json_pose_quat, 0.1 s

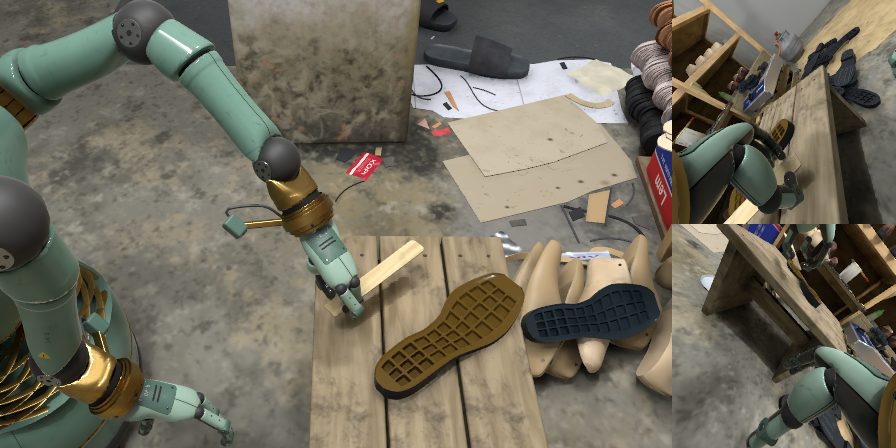R 330 -131 205, 0 0 -100, 100 0 0, 81, tips 13 -10 103, 18 89 104, 3 90 105. L 514 3 289, 14 1 -99, -65 75 -9, 10, tips 14 -23 90, 15 -54 91, 5 -37 56. Camera 528 -491 950, -3 69 -72, 100 4 0
{"right": {"position": [0.330, -0.131, 0.205], "rotation": [0.001, -0.707, -0.707, 0.001], "gripper": 0.081, "thumb": [0.013, -0.010, 0.103], "index": [0.018, 0.089, 0.104], "middle": [0.003, 0.090, 0.105]}, "left": {"position": [0.514, 0.003, 0.289], "rotation": [0.070, -0.352, 0.933, -0.021], "gripper": 0.010, "thumb": [0.014, -0.023, 0.090], "index": [0.015, -0.054, 0.091], "middle": [0.005, -0.037, 0.056]}}

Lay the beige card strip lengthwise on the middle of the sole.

{"left": {"position": [0.535, -0.011, 0.302], "rotation": [0.120, -0.341, 0.932, -0.033], "gripper": 0.007, "thumb": [0.014, -0.024, 0.089], "index": [0.015, -0.050, 0.090]}}
